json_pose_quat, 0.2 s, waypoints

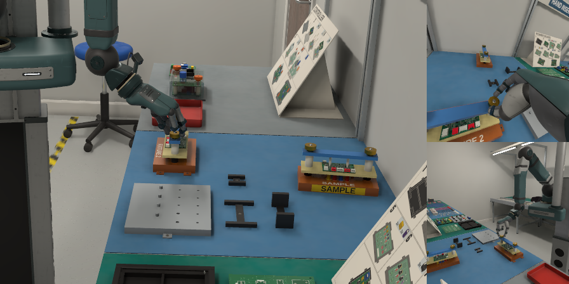R 190 423 99, -25 40 -88, 78 62 6, 13, tips 12 28 124, 17 66 126, 7 45 62. Base. Camera 1731 140 679, -91 22 -36, 22 97 4
{"arm": {"position": [0.190, 0.423, 0.099], "rotation": [0.205, -0.417, -0.876, -0.131], "gripper": 0.013, "thumb": [0.012, 0.028, 0.124], "index": [0.017, 0.066, 0.126], "middle": [0.007, 0.045, 0.062]}, "base": [0.000, 0.000, 0.000]}

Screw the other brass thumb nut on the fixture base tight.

{"arm": {"position": [0.189, 0.412, 0.150], "rotation": [0.153, -0.366, -0.912, -0.107], "gripper": 0.041, "thumb": [0.015, 0.009, 0.125], "index": [0.016, 0.086, 0.125], "middle": [0.006, 0.044, 0.072]}}
